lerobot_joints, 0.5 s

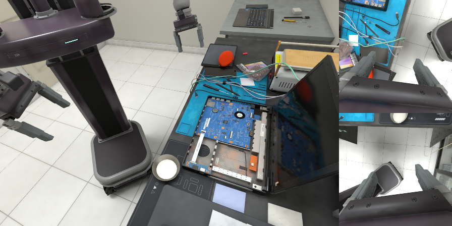R joints -14 20 35 103 63 24 75, 405 -17 975, 7 39 -92, 88 -46 -13, 94. L joints 95 31 39 98 64 27 -17, 123 527 901, 41 2 -91, -60 -75 -28, 94. Torso joints 784. Camera 811 177 1291, -66 19 -73, 38 92 -10
{"right_j1.pos": -14.1, "right_j2.pos": 20.4, "right_j3.pos": 34.6, "right_j4.pos": 103.0, "right_j5.pos": 62.5, "right_j6.pos": 24.2, "right_j7.pos": 75.0, "right_grip.pos": 100, "left_j1.pos": 94.8, "left_j2.pos": 31.1, "left_j3.pos": 39.4, "left_j4.pos": 97.6, "left_j5.pos": 63.9, "left_j6.pos": 27.0, "left_j7.pos": -17.3, "left_grip.pos": 100, "t1.pos": 783.6}

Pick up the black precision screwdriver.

{"right_j1.pos": -14.2, "right_j2.pos": 19.3, "right_j3.pos": 33.7, "right_j4.pos": 103.8, "right_j5.pos": 60.3, "right_j6.pos": 24.8, "right_j7.pos": 77.4, "right_grip.pos": 100, "left_j1.pos": 94.7, "left_j2.pos": 29.7, "left_j3.pos": 39.1, "left_j4.pos": 98.4, "left_j5.pos": 62.4, "left_j6.pos": 27.4, "left_j7.pos": -15.5, "left_grip.pos": 100, "t1.pos": 731.9}
